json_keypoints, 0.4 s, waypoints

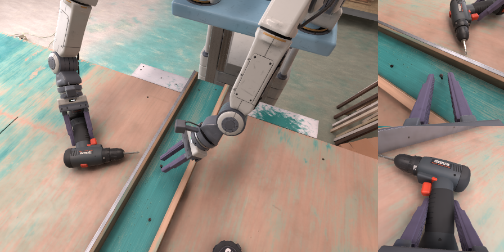R 839 -364 22, 58 46 -67, 70 -70 12, 43. L 823 -76 63, 37 -56 -74, -83 -55 0, 26. Camera 1069 71 659, -54 -19 -82, -38 92 4
{"right": {"points": [769.6, -419.2, 101.9, 817.3, -341.5, 17.8, 861.5, -386.0, 25.4]}, "left": {"points": [779.0, -9.0, 151.9, 804.1, -88.8, 62.9, 842.5, -63.5, 62.9]}}

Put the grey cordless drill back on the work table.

{"right": {"points": [768.2, -420.1, 99.5, 819.9, -345.3, 16.9, 856.9, -382.9, 23.0]}, "left": {"points": [783.8, -17.2, 141.0, 809.0, -97.1, 52.0, 847.4, -71.8, 52.1]}}
